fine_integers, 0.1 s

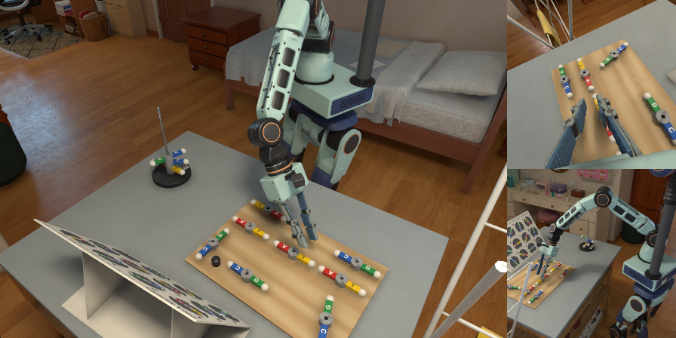R 459 495 934, -9 52 -85, 99 17 0, 26. Base. Camera 892 942 1641, -42 -66 -63, -84 55 -2
45888,49492,93377,-17226,-20426,-4921,2605,0,0,0

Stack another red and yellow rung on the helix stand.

45191,52598,92277,-16216,-21064,-4757,2605,15,-6,-1
